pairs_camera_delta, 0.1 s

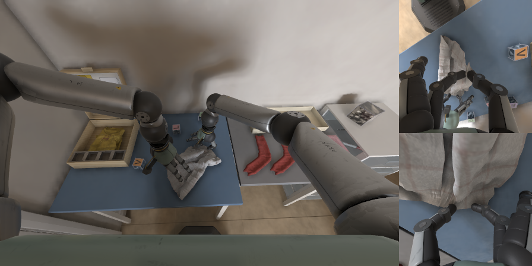R 29 71 838, -7 58 81, -87 -43 23, 28, tips 0 -27 143, 23 98 133, 0 18 144, -23 96 135. L -129 130 606, 0 61 79, -87 -39 30, 0, tips 0 12 144, 23 -78 145, 0 -6 145, -23 -89 140. Base. Head 0 52. Camera 1546, 0 -61 -79

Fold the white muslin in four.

R: position x=+0 y=+0 z=+3 rotation rx=-1.9 ry=+4.4 rz=-0.2 grip=-12 thumb thumb_x=+0 thumb_y=+6 thumb_z=-1 index index_x=+0 index_y=-7 index_z=+5 middle middle_x=+0 middle_y=-5 middle_z=+0 ring ring_x=+0 ring_y=-5 ring_z=+4 | L: position x=+0 y=+0 z=+0 thumb thumb_x=+0 thumb_y=-9 thumb_z=-3 index index_x=+0 index_y=+0 index_z=+0 middle middle_x=+0 middle_y=+12 middle_z=-6 ring ring_x=+0 ring_y=+0 ring_z=+0 | head pan=+0.0 tilt=+0.1
